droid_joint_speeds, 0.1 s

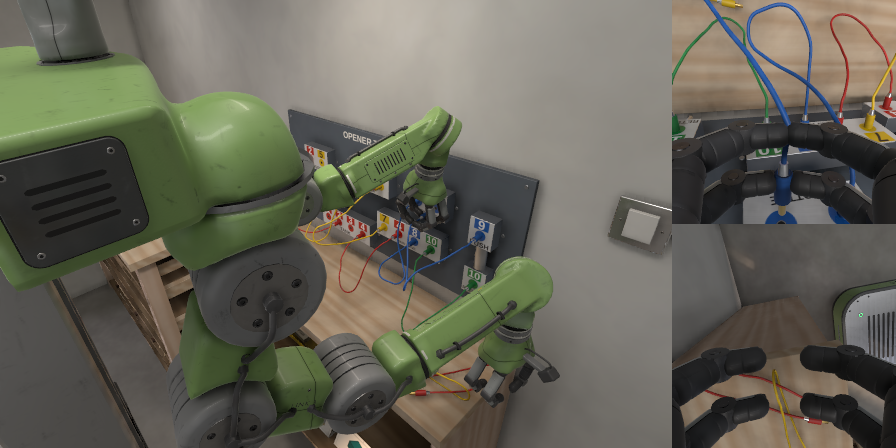R joints 14 -22 75 51 132 131 -53, 469 -296 138, 0 0 -100, -99 16 0, 21, tips 18 -18 131, 18 18 131, -18 18 130, -18 -19 130. L joints -24 33 53 25 109 142 53, 623 26 299, 11 22 -97, -2 98 22, 0, tips 19 7 130, 18 -4 130, -18 -11 130, -18 11 130. Torso joints 773. Base. Camera -51 -495 805, 54 67 -51, 76 -65 -6

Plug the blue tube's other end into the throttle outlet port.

[0.00, -0.01, 0.01, 0.01, 0.00, 0.00, 0.00, 0.83, 0.000, 0.000, 0.000, 0.000, 0.000, 0.000, 0.000, 0.000, 0.000, 0.000, 0.000, 0.000, 0.03, 0.23, -0.26, -0.02, 0.10, -0.12, 0.08, 1.00, 0.000, 0.000, 0.000, 0.000, 0.000, 0.000, 0.000, 0.000, 0.000, 0.000, 0.000, 0.000, 0.000, 0.000, 0.000, 0.00]
